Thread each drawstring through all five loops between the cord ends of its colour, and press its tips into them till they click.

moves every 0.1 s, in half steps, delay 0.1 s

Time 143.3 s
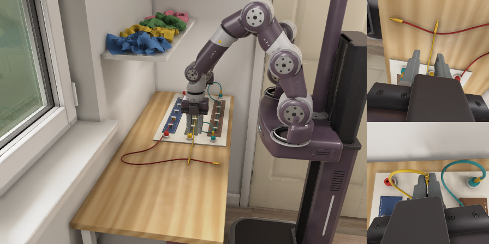C527 R525659669500570572600501500008e565566607 L512647520500600500401500516030e556538505

hold
hold
hold
R499504498500498500500
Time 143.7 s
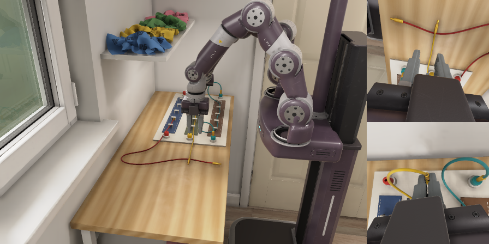C527 R525660669499570571600502500008e565566607 L512647520500600500401500516030e556538505

R499510498498496501500
R502508499
R502504499
R501504497
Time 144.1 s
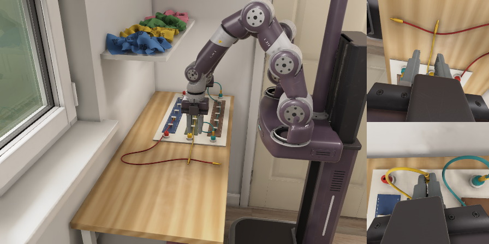C527 R525662669498571570600502502008e565567608 L512647520500600500401500516030e556538505

R501506497
hold
hold
R502508499
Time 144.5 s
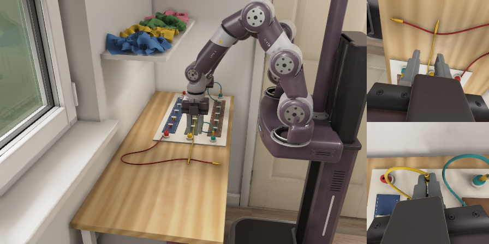C527 R525662669497571571600502502008e565568608 L512647520500600500401500516030e556538505

R504514501
R504516501
R504518501
R504522501
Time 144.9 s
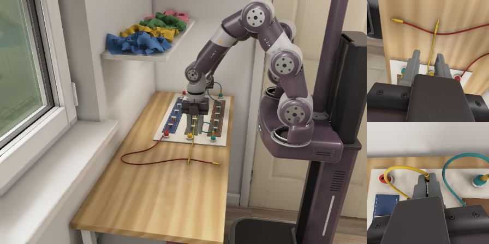C527 R525663669497570571600502502008e565569608 L512647520500600500401500516030e556538505

R506524498e490508508
R506522498
hold
hold
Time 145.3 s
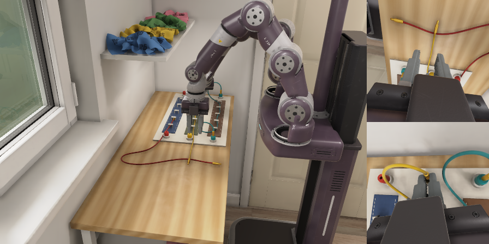C527 R525665669497569572600502502008e563570609 L512647520500600500401500516030e556538505

hold
R504506499
R501500497
R501496497
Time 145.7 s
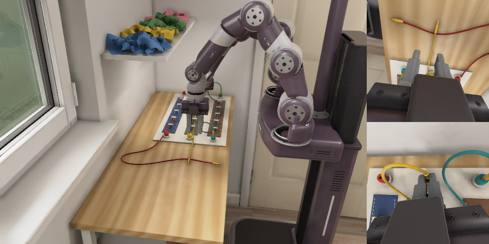C527 R525665669497570571600502502008e563570609 L512647520500600500401500516030e556538505

R501492497
R502496499
R502502499500500500516
hold
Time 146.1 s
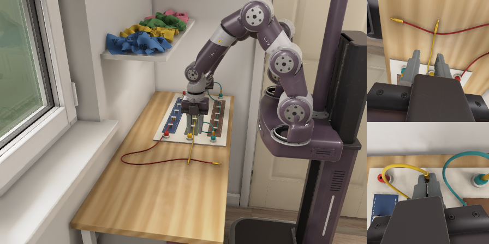C527 R525665669498571570600502502008e564569609 L512647520500600500401500516030e556538505

R502500499
hold
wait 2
R502492499487500500500
R502484499470500500500
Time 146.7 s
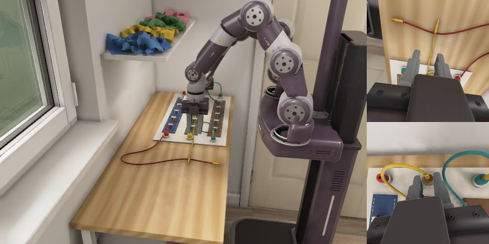C527 R525665669498571570600502502024e564569609 L512647520500600500401500516030e556538505

R503478501458500500500
R501474504451500500500
R499474504460500501500
R497480505473500501495
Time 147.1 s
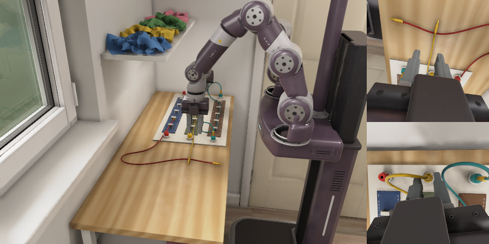C527 R525661670499588547600501502024e564559616 L512647520500600500401500516030e556538505

R501488502485500501500
hold
R501498497
R501498497500500500481
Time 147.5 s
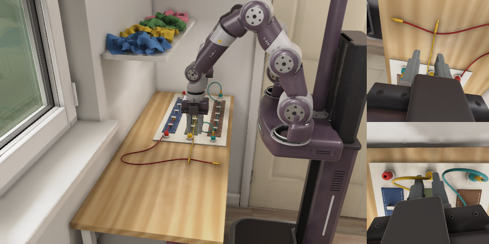C527 R525659671498594535600502502019e564556620 L512647520500600500401500516030e556538505

hold
hold
hold
hold
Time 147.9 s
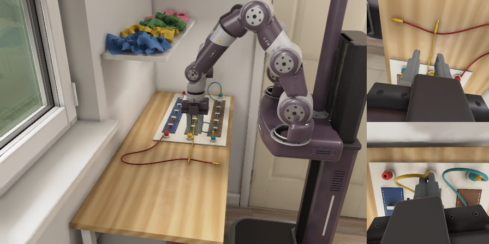C527 R525659670498594535600501502004e564556620 L512647520500600500401500516030e556538505

R502500499
hold
R502500499
hold
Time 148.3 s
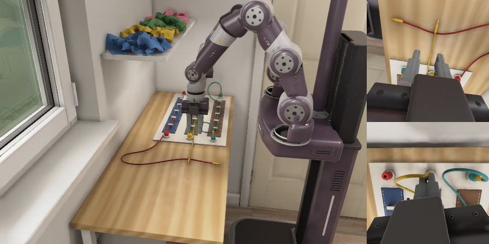C527 R525659671498594535600501502004e564556620 L512647520500600500401500516030e556538505

hold
R501510497
R503520497
R505522496
R507524496
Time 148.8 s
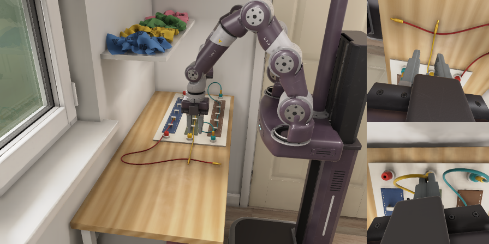C527 R525660671497593536600502502004e564557620 L512647520500600500401500516030e556538505

R508526497
R506524500
R506520498
R506520498
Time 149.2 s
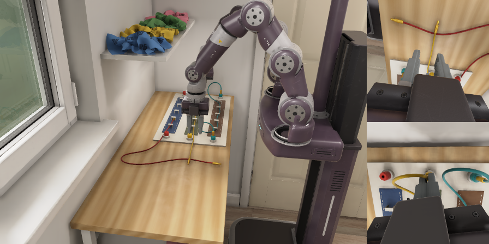C527 R525661670497593536600502502004e564557620 L512647520500600500401500516030e556538505

hold
hold
hold
R506520498
R505520496
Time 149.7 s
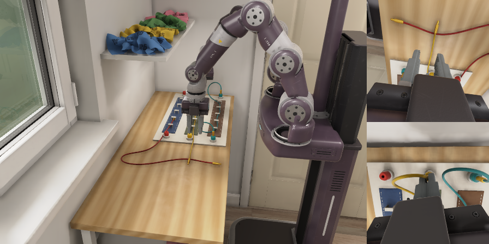C527 R525661670497593537600502502004e564557620 L512647520500600500401500516030e556538505

R506520498
R507520502
R505520503
R502518499
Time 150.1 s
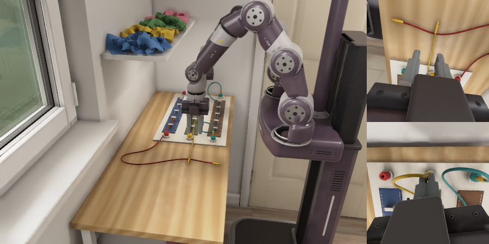C527 R525661670497593537600502502004e564557620 L512647520500600500401500516030e556538505

R502512499
R502504499
R500500500
R500498500497500499520
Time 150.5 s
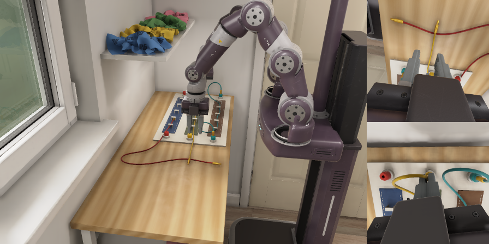C527 R525660670498593536600502502004e564557620 L512647520500600500401500516030e556538505

hold
hold
hold
R503494497 L503500497500504500500
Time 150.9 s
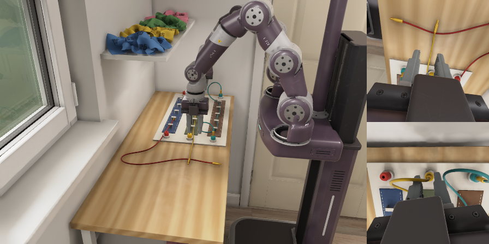C527 R525661671498594535600501502024e564557620 L512647520500600500401500516030e556538505

R503486495 L501500496496520501500
R501474491 L497502492491540503500
R501458483 L495506491486558503500
R502442480 L495510491484572501500
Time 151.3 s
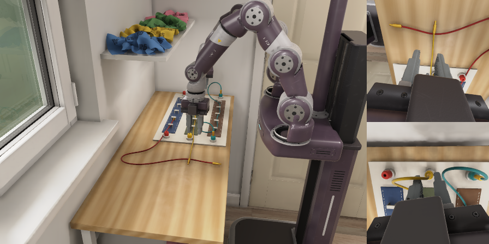C527 R525658670498594535600501502024e565555619 L511647520499600496405500531030e556538506

R502432487 L495512491480578498500
R505428490500500500506 L495514491480576496500
R516420480494500500500 L495514491479576494500
R530416463487500498500 L497516491477576493500
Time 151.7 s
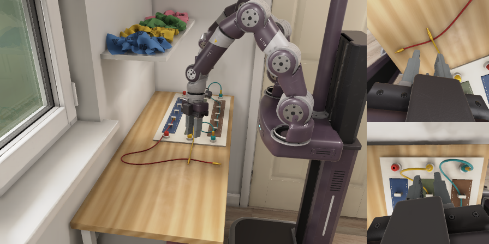C527 R525644667498594535600502502025e570547613 L510650518495599484437510577030e554540510

R534438457487500498500 L497516491475574489500
R531464462491500499500 L495516491477574487500
R518486479 L496516493476574485500
R506496492 L496518493473572482500
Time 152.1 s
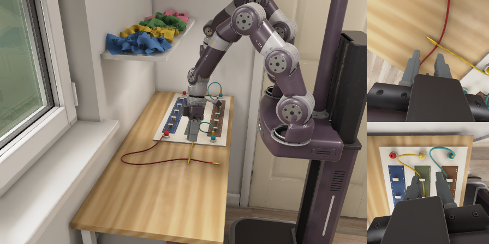C527 R532630659498596528600502502030e579539607 L509654516490595471492528596030e551543514

L496518493472570480500
L497518492473572477500
L497518492472570474500
L497518492470568472500
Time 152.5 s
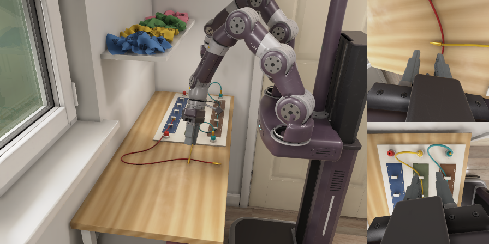C527 R532630658498596527600501502030e580539606 L507658515486590459548543577030e548548520

L496518493469566470500
L498520494468566469500
L498520494468564467500
L498518494467562465500
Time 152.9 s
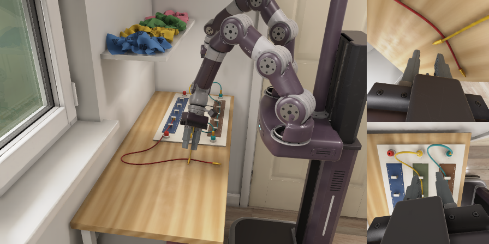C527 R532630658498596527600501502030e580539606 L507663514482583447587539530030e545554526

L497520492466560461500
L498520494468556460500
L499516496475544468500
L499510498483530480500
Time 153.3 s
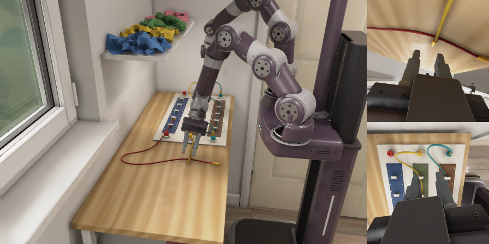C527 R532630658498596527600501502030e580539606 L506667513478574436597511479030e541561533

L501506497490514491500
hold
hold
hold
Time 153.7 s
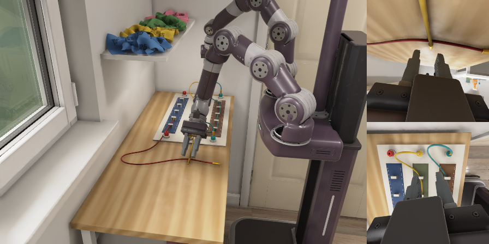C527 R532630658498596527600501502030e580539606 L506669512476571433594499466030e541564535

hold
hold
R503498497
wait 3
L501508491502498499490
L502520487502496499500
R501496497 L502524489500496500500
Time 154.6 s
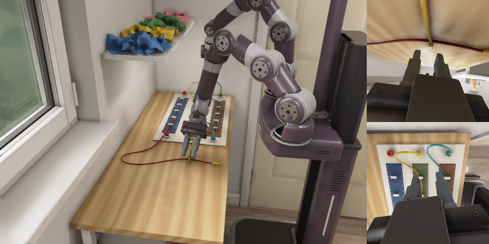C527 R532630658498596527600501502030e580539606 L506670512477571433594499467019e540565535

L502520493500496500500
L503512495
L503504497
hold
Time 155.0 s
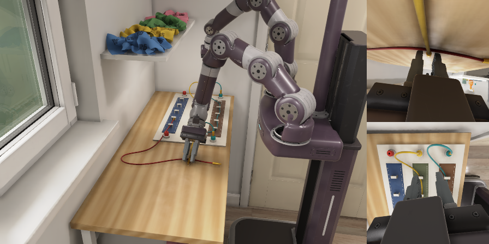C527 R532630658498596527600501502030e580539606 L506674510479571433595499469020e538568535

hold
L501502497
L503498497500500500480
hold
hold
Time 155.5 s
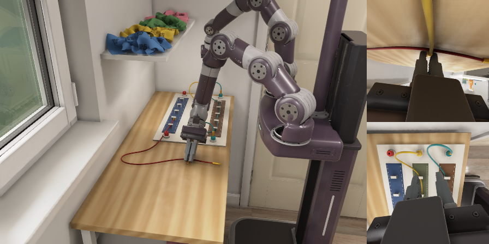C527 R532630658498596527600501502030e580539606 L506674510479571433595499469008e538568535

hold
L501496497
L501492489
L499488479
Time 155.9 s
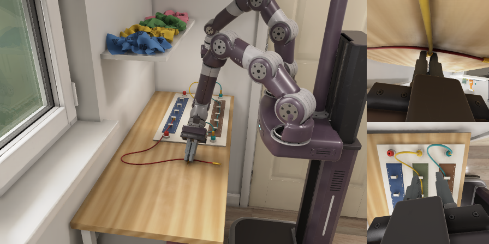C527 R532630658498596527600501502030e580539606 L506673510479571433595499469008e538568535

L497492467
L495498460
L496502470
L500504487501500502510
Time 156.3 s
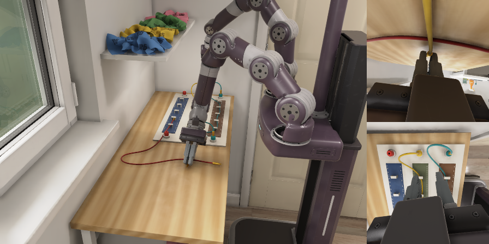C527 R532630658498596527600501502030e580539606 L505672503479571433595499469008e537566531

L501502496500500500506
L502500499
L503502508
L504502513
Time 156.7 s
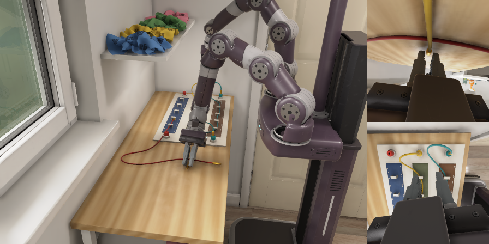C527 R532630658498596527600501502030e580539606 L505673503479571433595499469014e536566530

L503504509
hold
L502502499
hold
hold
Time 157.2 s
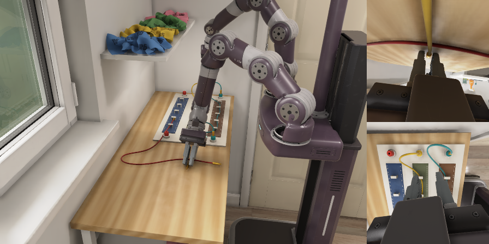C527 R532630658498596527600501502030e580539606 L505674505479571432595499469014e536567532

L502500499
L503498501501500502486
hold
L502498499502500499500
hold
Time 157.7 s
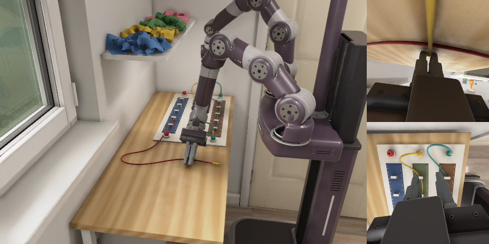C527 R532630658498596527600501502030e580539606 L505674505478571432595500469008e537567532

L502496499
L503476509
L504456524502500499500
L505446558520498495500
